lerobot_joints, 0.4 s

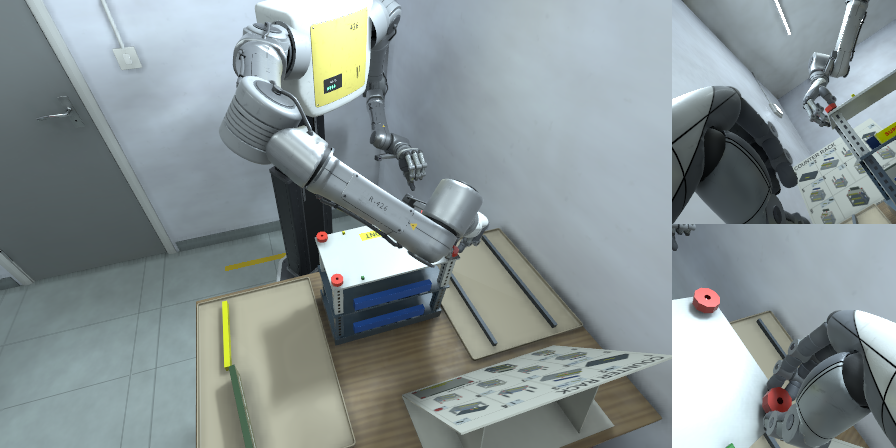R joints 84 59 -108 78 -30 46 95, 648 -194 276, -1 -1 -100, 5 100 -1, 17, tips 16 32 134, 27 66 135, 7 66 135, -11 47 60. L joints -26 30 -44 123 28 21 -25, 369 80 163, 74 -52 -42, -34 24 -91, 19, tips 12 -8 134, 22 -42 120, 5 -43 116, -11 -41 115. Torso joints 932. Base. Camera 825 -733 871, -50 50 -71, 72 70 -2
{"right_j1.pos": 84.3, "right_j2.pos": 58.8, "right_j3.pos": -107.7, "right_j4.pos": 77.8, "right_j5.pos": -30.1, "right_j6.pos": 46.5, "right_j7.pos": 95.1, "right_grip.pos": 17, "right_thumb_x.pos": 15.5, "right_thumb_y.pos": 31.9, "right_thumb_z.pos": 133.9, "right_index_x.pos": 26.5, "right_index_y.pos": 65.6, "right_index_z.pos": 135.4, "right_middle_x.pos": 7.3, "right_middle_y.pos": 65.7, "right_middle_z.pos": 135.2, "right_ring_x.pos": -10.7, "right_ring_y.pos": 47.0, "right_ring_z.pos": 60.1, "left_j1.pos": -26.2, "left_j2.pos": 30.5, "left_j3.pos": -44.2, "left_j4.pos": 122.8, "left_j5.pos": 27.7, "left_j6.pos": 21.3, "left_j7.pos": -25.3, "left_grip.pos": 18, "left_thumb_x.pos": 11.6, "left_thumb_y.pos": -7.9, "left_thumb_z.pos": 133.6, "left_index_x.pos": 21.7, "left_index_y.pos": -41.9, "left_index_z.pos": 119.7, "left_middle_x.pos": 5.4, "left_middle_y.pos": -43.4, "left_middle_z.pos": 116.2, "left_ring_x.pos": -11.0, "left_ring_y.pos": -41.1, "left_ring_z.pos": 115.2, "t1.pos": 932.2, "forward.pos": 0.0, "left.pos": 0.0, "turn_left.pos": 0.0}

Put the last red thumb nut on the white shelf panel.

{"right_j1.pos": 100.7, "right_j2.pos": 60.3, "right_j3.pos": -132.0, "right_j4.pos": 95.6, "right_j5.pos": -35.3, "right_j6.pos": 8.1, "right_j7.pos": 141.9, "right_grip.pos": 3, "right_thumb_x.pos": 14.5, "right_thumb_y.pos": 50.8, "right_thumb_z.pos": 127.6, "right_index_x.pos": 24.3, "right_index_y.pos": 55.7, "right_index_z.pos": 132.3, "right_middle_x.pos": 6.8, "right_middle_y.pos": 57.8, "right_middle_z.pos": 132.2, "right_ring_x.pos": -10.7, "right_ring_y.pos": 46.3, "right_ring_z.pos": 60.4, "left_j1.pos": -26.2, "left_j2.pos": 30.4, "left_j3.pos": -44.0, "left_j4.pos": 122.9, "left_j5.pos": 27.8, "left_j6.pos": 21.2, "left_j7.pos": -25.3, "left_grip.pos": 18, "left_thumb_x.pos": 11.3, "left_thumb_y.pos": -7.8, "left_thumb_z.pos": 133.5, "left_index_x.pos": 21.5, "left_index_y.pos": -41.6, "left_index_z.pos": 119.9, "left_middle_x.pos": 5.4, "left_middle_y.pos": -43.3, "left_middle_z.pos": 116.1, "left_ring_x.pos": -11.0, "left_ring_y.pos": -41.0, "left_ring_z.pos": 115.2, "t1.pos": 931.7, "forward.pos": -0.1, "left.pos": -0.1, "turn_left.pos": 0.0}
